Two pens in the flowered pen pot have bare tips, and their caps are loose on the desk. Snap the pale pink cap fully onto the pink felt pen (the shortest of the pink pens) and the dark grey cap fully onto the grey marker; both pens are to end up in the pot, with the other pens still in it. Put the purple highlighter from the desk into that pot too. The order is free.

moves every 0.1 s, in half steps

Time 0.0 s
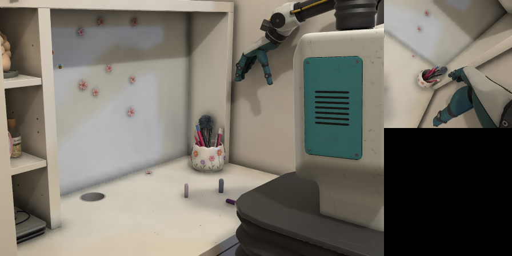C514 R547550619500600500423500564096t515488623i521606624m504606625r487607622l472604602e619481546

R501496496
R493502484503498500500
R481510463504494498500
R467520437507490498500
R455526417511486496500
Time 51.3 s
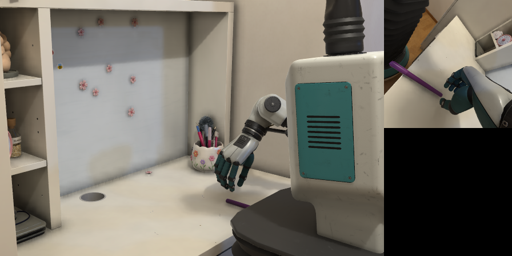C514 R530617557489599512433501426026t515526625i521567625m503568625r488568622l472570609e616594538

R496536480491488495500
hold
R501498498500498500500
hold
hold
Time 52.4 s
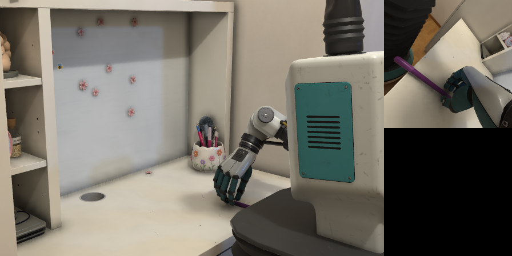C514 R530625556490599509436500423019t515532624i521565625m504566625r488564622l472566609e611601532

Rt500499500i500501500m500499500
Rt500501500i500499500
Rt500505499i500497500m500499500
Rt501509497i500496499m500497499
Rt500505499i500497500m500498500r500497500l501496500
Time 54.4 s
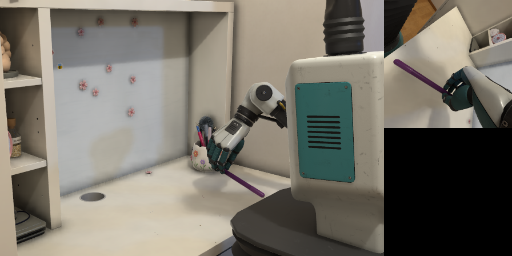C514 R522605571483594529430510429007t516539623i521561625m504562625r488558622l473560609e602597540

R454436579538512514500t500507498i500495499
R454436579538512514500t500509497m500498499
R452436580538512514500
R452436580540512515500i500494498m500497499r500499500l500499500
R452436580540512515500i500493498
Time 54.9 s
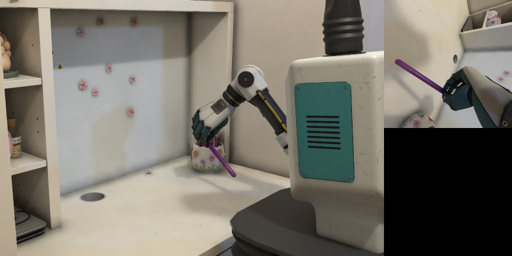C514 R510589592477578559422521442006t516540623i521561625m504562625r488558622l472559609e582597541

R452436580540514515500
R452438580538514514500
R452438580539512513500t500509497
R454440579539512513500
R456442576541514514500
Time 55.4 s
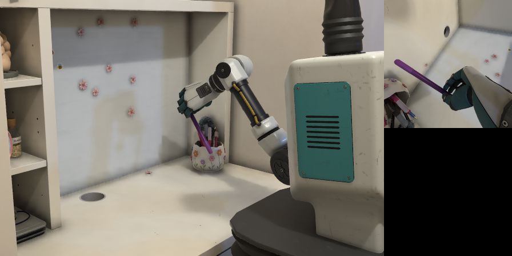C514 R498574613477553582413527458006t516540623i521561625m504561625r488557622l472559609e565592541

R467452569538516514500
R482464555536520513500
R499480541535524511500
R514494527533526510500
R523504519532528512500
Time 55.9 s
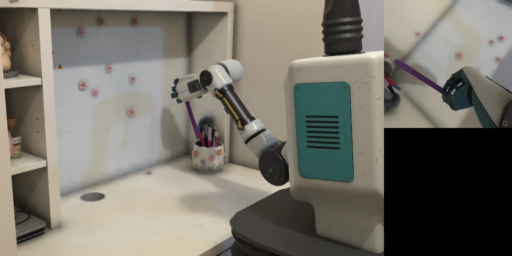C514 R496566627489525596405527482006t516540623i521561625m504561625r488557622l472559609e558593537

R527506518531528510500
R528506516531530510500
R527506515529528509500
R522506511526524509500
R518502510520520507500
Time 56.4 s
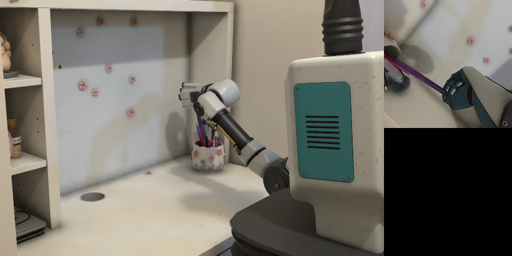C514 R503567632511501599402519510006t516540623i521561625m504561625r488557622l472559609e560600529

R510500503513512503500t500505499i500495499r500499500l500499500
hold
hold
Rt501504499i500497499m500497500r500499500l500499500
R501496498t501504498i500497499r500499500l500499500
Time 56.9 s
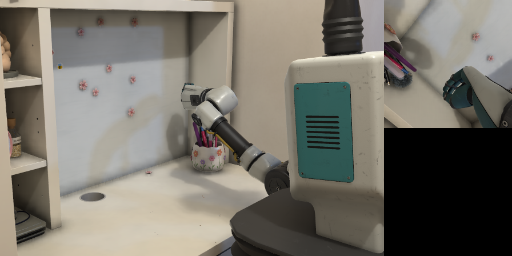C514 R504567633516496599403517517000t516544622i521556624m504558624r488556622l472558609e561601528

Rt499497502i500499501m500497501r500495500l500495500
Rm500497501
Ri500498501m500496501
R501494493t500488501i500508500m500508500r500508500l500509500
R504490474t500477500i500518500m500519500r500521500l500523500
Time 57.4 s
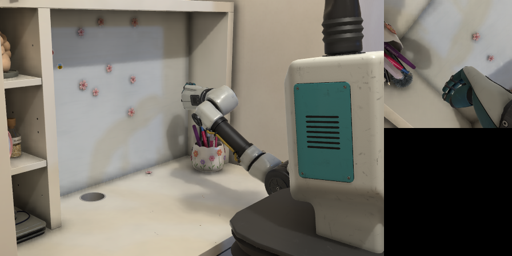C514 R504567633516496599403517517001t515539624i521556625m504555626r488553622l472554609e561601528

R507488451t500476500r500526500l500523500
R512484431t500484500i500515500m500513500l500514500
R515482421m500508500l501508499
R516482416
R515482418
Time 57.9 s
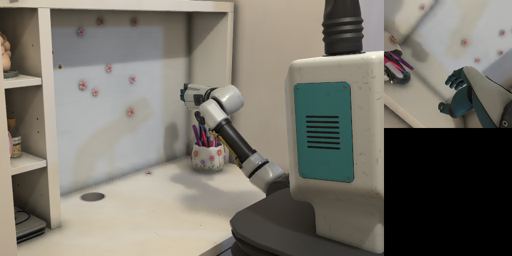C514 R507564618516496599403517516046t515516624i521577625m504577626r488578622l473579609e561607518

R514482425l500501500
R511486441
R507490467
R503494487
hold
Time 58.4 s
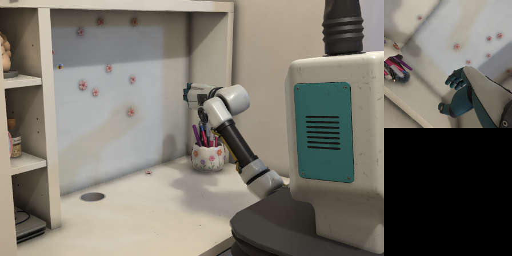C514 R509562606516496599403517516047t515516624i521578625m504578626r488579622l472580609e558610508

R500496497
hold
hold
hold
hold
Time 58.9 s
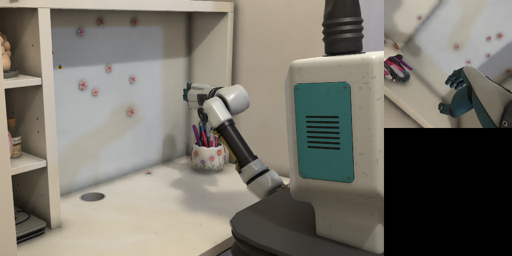C514 R509562606516496599403517516047t515516624i521578625m504578626r488579622l472580609e558610508

hold
hold
hold
hold
hold
